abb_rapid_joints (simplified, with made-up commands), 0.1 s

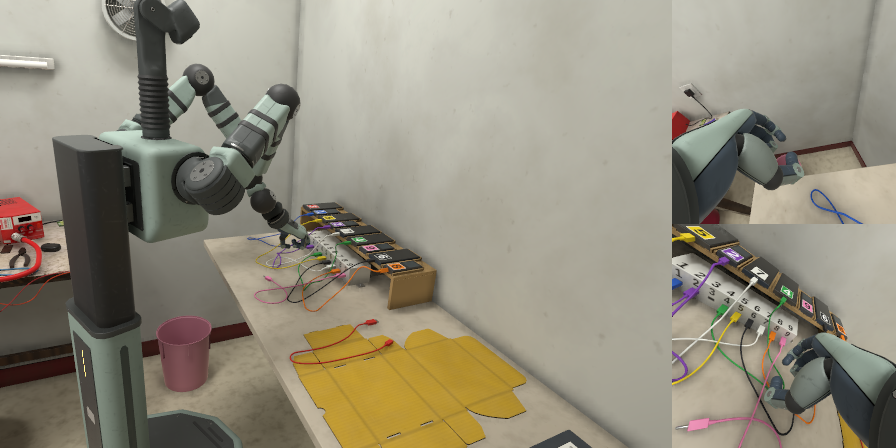R joints 131 -8 37 140 57 26 85, 399 -133 121, 14 18 -97, 79 -61 0, 11, tips 14 23 90, 14 57 92, 6 37 63, -8 34 56. L joints 137 -1 22 114 57 -2 101, 526 257 204, 50 0 -87, 0 -100 0, 11, tips 15 -23 90, 15 -56 92, 5 -37 62, -9 -34 55. Torso joints 753. Base. Camera -462 -1015 647, 72 61 -33, 66 -75 8
T_ROB_R: MoveAbsJ [130.6,-7.6,36.7,139.7,57.2,26.5,84.8], v10, fine, tool0;
T_ROB_R: g_MoveTo 11.3;
T_ROB_R: Set_thumb [14.4,22.8,90.4];
T_ROB_R: Set_index [14.4,56.6,91.8];
T_ROB_R: Set_middle [5.6,36.8,62.8];
T_ROB_R: Set_ring [-8.2,33.9,55.7];
T_ROB_L: MoveAbsJ [137.4,-1.3,21.7,113.6,56.6,-2.2,100.6], v10, fine, tool0;
T_ROB_L: g_MoveTo 11.2;
T_ROB_L: Set_thumb [14.7,-22.8,90.4];
T_ROB_L: Set_index [14.5,-56.3,91.8];
T_ROB_L: Set_middle [5.3,-37.0,62.1];
T_ROB_L: Set_ring [-8.6,-33.9,55.3];
Set_torso [752.5];
Set_base [0.0,0.0,0.0];

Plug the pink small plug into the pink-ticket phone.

T_ROB_R: MoveAbsJ [129.6,-8.1,37.2,141.0,55.9,31.2,77.9], v100, fine, tool0;
T_ROB_R: g_MoveTo 11.1;
T_ROB_R: Set_thumb [14.2,22.1,90.4];
T_ROB_R: Set_index [14.4,56.7,91.8];
T_ROB_R: Set_middle [5.6,36.8,62.9];
T_ROB_R: Set_ring [-8.2,33.9,56.0];
T_ROB_L: g_MoveTo 11.4;
T_ROB_L: Set_thumb [14.8,-22.6,90.4];
T_ROB_L: Set_middle [5.3,-36.9,62.6];
T_ROB_L: Set_ring [-8.7,-33.9,55.3];
